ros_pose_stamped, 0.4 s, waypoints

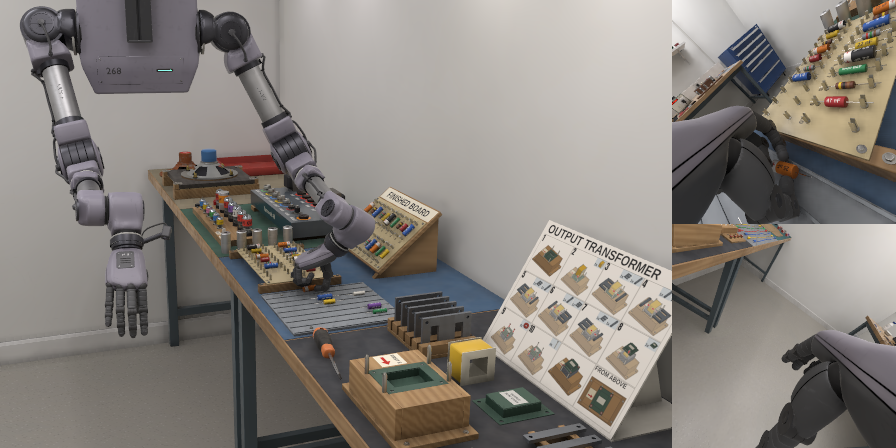R 621 -38 901, 0 -1 -100, 100 0 0, 96, tips 15 -12 123, 26 105 124, 5 106 125, -16 106 122, -40 102 103. L 294 378 809, -5 -7 -100, 45 89 -8, 9, tips 15 -28 108, 22 -60 110, 5 -44 74, -11 -40 66, -27 -38 59. Base. Camera 2176 -24 1516, -94 23 -27, 24 97 1
right_pose: {position: {x: 0.6207, y: -0.0382, z: 0.9008}, orientation: {x: 0.707, y: 0.707, z: -0.003, w: 0.005}}
right_gripper: {position: 0.0960}
right_thumb: {thumb_x: 0.0150, thumb_y: -0.0121, thumb_z: 0.1231}
right_index: {index_x: 0.0259, index_y: 0.1054, index_z: 0.1244}
right_middle: {middle_x: 0.0050, middle_y: 0.1063, middle_z: 0.1253}
right_ring: {ring_x: -0.0161, ring_y: 0.1062, ring_z: 0.1217}
right_little: {little_x: -0.0397, little_y: 0.1020, little_z: 0.1032}
left_pose: {position: {x: 0.2939, y: 0.3781, z: 0.8092}, orientation: {x: -0.231, y: -0.972, z: 0.038, w: 0.019}}
left_gripper: {position: 0.0088}
left_thumb: {thumb_x: 0.0152, thumb_y: -0.0281, thumb_z: 0.1085}
left_index: {index_x: 0.0221, index_y: -0.0601, index_z: 0.1096}
left_middle: {middle_x: 0.0050, middle_y: -0.0436, middle_z: 0.0740}
left_ring: {ring_x: -0.0113, ring_y: -0.0401, ring_z: 0.0658}
left_little: {little_x: -0.0270, little_y: -0.0375, little_z: 0.0593}
base: {forward: 0.0000, left: 0.0000, turn_left: 0.000}

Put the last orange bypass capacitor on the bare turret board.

left_pose: {position: {x: 0.2939, y: 0.3780, z: 0.8092}, orientation: {x: -0.231, y: -0.972, z: 0.038, w: 0.019}}
left_gripper: {position: 0.0048}
left_thumb: {thumb_x: 0.0160, thumb_y: -0.0310, thumb_z: 0.1077}
left_index: {index_x: 0.0211, index_y: -0.0551, index_z: 0.1096}
left_middle: {middle_x: 0.0050, middle_y: -0.0434, middle_z: 0.0736}
left_ring: {ring_x: -0.0115, ring_y: -0.0398, ring_z: 0.0657}
left_little: {little_x: -0.0271, little_y: -0.0375, little_z: 0.0594}
base: {forward: -0.0002, left: 0.0000, turn_left: 0.000}
